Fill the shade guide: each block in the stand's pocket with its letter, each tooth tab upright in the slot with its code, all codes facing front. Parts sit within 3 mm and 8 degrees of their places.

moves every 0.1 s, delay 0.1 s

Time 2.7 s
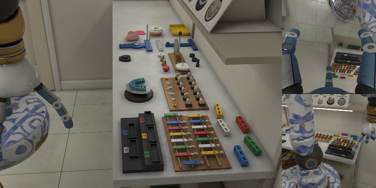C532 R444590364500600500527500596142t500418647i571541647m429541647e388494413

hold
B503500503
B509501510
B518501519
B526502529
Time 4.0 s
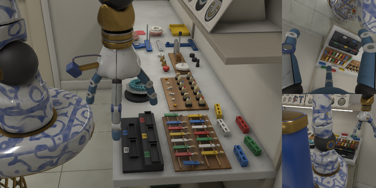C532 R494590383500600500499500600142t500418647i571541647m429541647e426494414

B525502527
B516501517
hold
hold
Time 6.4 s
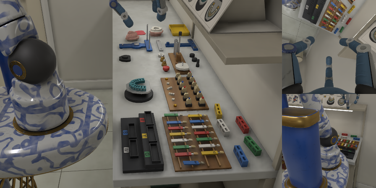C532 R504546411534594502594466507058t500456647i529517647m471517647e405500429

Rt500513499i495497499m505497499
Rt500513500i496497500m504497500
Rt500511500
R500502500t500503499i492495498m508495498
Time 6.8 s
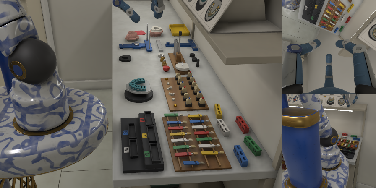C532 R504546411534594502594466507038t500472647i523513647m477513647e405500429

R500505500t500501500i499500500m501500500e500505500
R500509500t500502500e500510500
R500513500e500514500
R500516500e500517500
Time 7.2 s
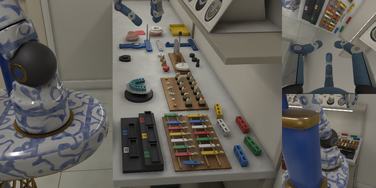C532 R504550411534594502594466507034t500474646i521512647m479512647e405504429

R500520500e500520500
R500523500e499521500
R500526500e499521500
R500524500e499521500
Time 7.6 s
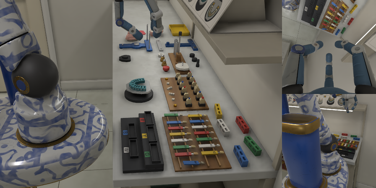C532 R504560411534594502594466507034t500475646i522513647m479513647e405513429

R500522500e500521500
R500520500e500521500
R500521500e500521500
R500519500e500521500
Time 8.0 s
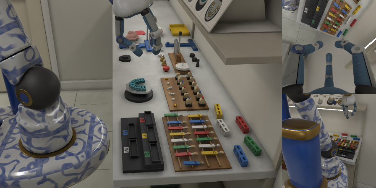C532 R504569411534594502594466507034t500475646i522513647m479513647e405522429

R500520500e500521500
R500521500e500521500
R500521500e500521500
R500520500e500521500
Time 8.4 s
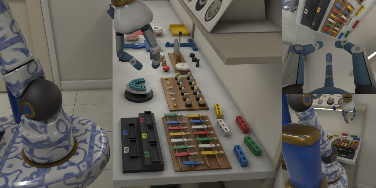C532 R504578411534594502594466507034t500475646i522513647m479513647e405531429

R500521499e500521500
R500521499e500521500
R500520500e500521500
R500519500e500521500
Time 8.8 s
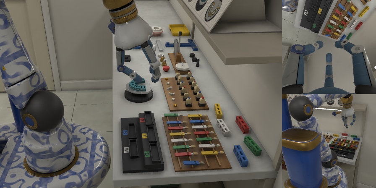C532 R504587411534594502594466507034t500475646i522513647m479513647e405540429

R500521500e500521500
R500521500e500521500
R500522500e500521500
R500521500e500521500
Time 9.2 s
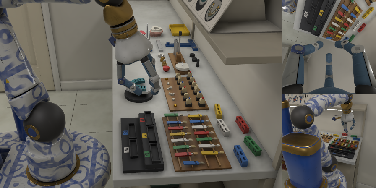C532 R504596411534594502594466507034t500475646i522513647m479513647e405549429

R500521500e500521500
R500519500e500521500
R501520500e500521500
R501521500e500521500
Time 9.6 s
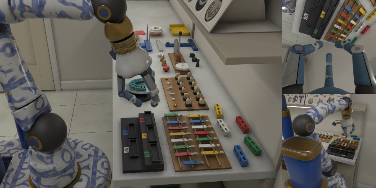C532 R504605411534594502594466507034t500475646i522513647m479513647e405558429

R500522500e500521500
R500521500e500521500
R500520500e500521500
R500521500e500521500
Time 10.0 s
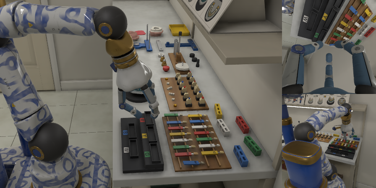C532 R504614411534594502594466507034t500475646i522513647m479513647e405567429

R500521500e500521500
R500520500e500521500
R500519500e500521500
R500518500e500521500
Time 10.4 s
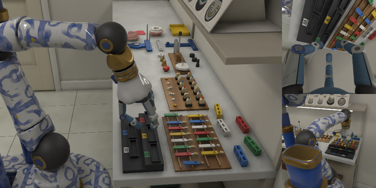C532 R504623411534594502594466507034t500475646i522513647m479513647e405575429

R500514500e501520500
R500510500e501514500
R500506500e500507500
hold
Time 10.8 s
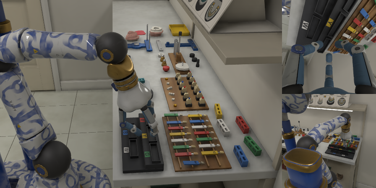C532 R504627411534594502594466507034t500475646i522513647m479513647e405582429

hold
R509501499500500499500
R520502498500500498500
R533503497500500497500
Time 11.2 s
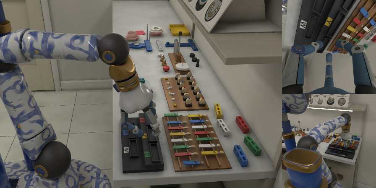C532 R508627411535594502593465507034t500475646i522513647m479513647e408580428

R542503497501500495500
R551504496501500494500
R557505495500499493500
R560505495500499492500
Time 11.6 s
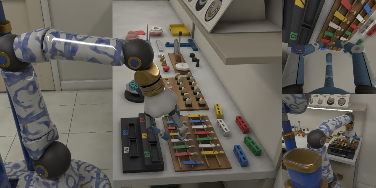C532 R529629409541591503591459508034t500475646i522513647m479513647e424576421

R561505495500500492500
R561506496501500492500
R559507496501499492500
R552509496
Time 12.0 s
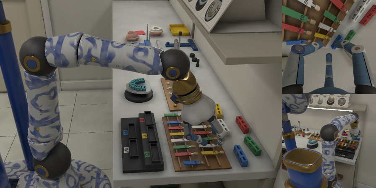C532 R555631407549587504586450508034t500475646i522513647m479513647e443576414

R544512496500500496500
R533512497501500497500
R522510498
R511506499
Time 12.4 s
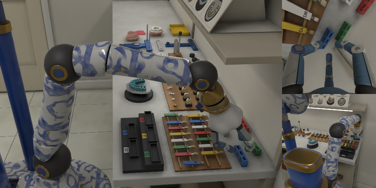C532 R570636406552585506585448507034t500475646i522513647m479513647e456579410

hold
R500500500
hold
hold
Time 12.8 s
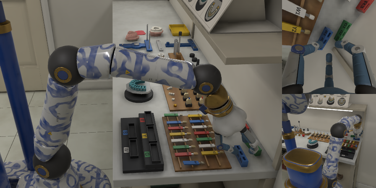C532 R570637406552585505585447507034t500475646i522513647m479513647e457579409

hold
hold
R500499500
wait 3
R501503501500500504500
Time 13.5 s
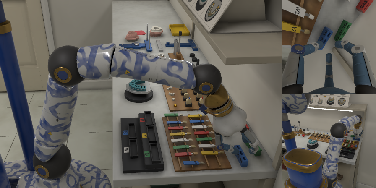C532 R570637406552585505585447507034t500475646i522513647m479513647e457579410

R501507501499500508500
R501509502499500510500
R501509502499500510500
R501508501499500508500
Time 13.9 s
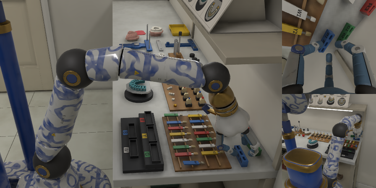C532 R571640406541591504591459508034t500475646i522513647m479513647e464581408

R501506500499500507500
R501504501499500506500
R501504500500500505500
R501503500500500504500
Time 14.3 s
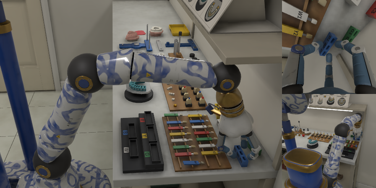C532 R571642407533594504594467508034t500475646i522513647m479513647e469584408

R500503500500500504500
hold
R500501500500500501500
hold
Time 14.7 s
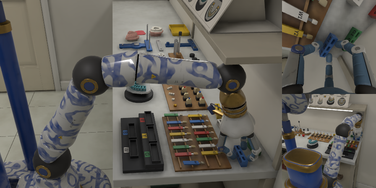C532 R571643406529596504595471508034t500475646i522513647m479513647e471585407

Rt500504500i495497500m505497500
hold
Rt500504501i495497500
Rt500504501i495497500m505497500
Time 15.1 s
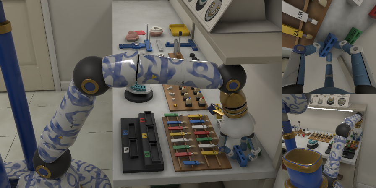C532 R571643406529596504595471508025t500478647i518510647m483510647e471585407

Rt500499500i495497500m505497500
Rt500499499i495497499m505497499
Ri494496499m506496499
Ri495496499m505496499
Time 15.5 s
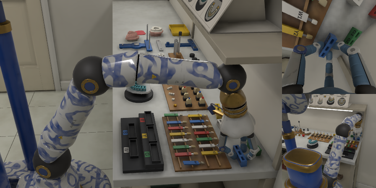C532 R571643406529596504595471508019t500477647i513508647m487508647e471585407

Ri495497500m504497500
Ri500499500m505497500
Ri499499499m501499499
R500498500500500498500t500505498i494496496m505496496
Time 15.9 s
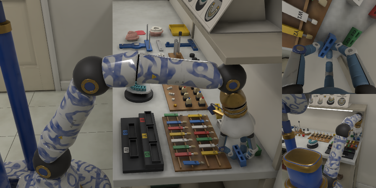C532 R571643406529596504595471508015t500477647i510507647m491506647e471585407

R499496500500500495500t500509497i490493494m509494494
R498494500501500493500t500511496i489493493m511493493
R498492500501500491500i492494495m508493495
R498490499501500488500t500511495
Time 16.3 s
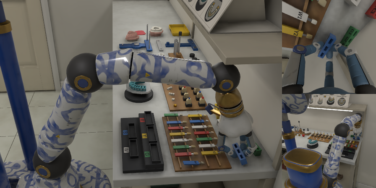C532 R571641406538592504592462508010t500478647i507505645m494505645e466582408

R498487500501500486500i493493495
R492485502501500489500t500510496i491493494m509493494
R482483505501500494500
R470482510500500500500
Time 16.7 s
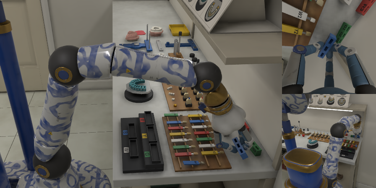C532 R567635408552585505585448507010t500478646i506505645m494505645e454578411

R459482514499499507500
R452484517499499511500
R449487518499500513500
R448491518499500514500
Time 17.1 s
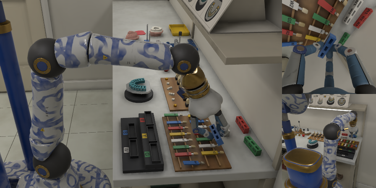C532 R548628414542591504590458508010t500478646i506505645m494505645e441576415

R448494518499500514500
R448497518499500514500
R447500518499500514500
R447504517499500514500
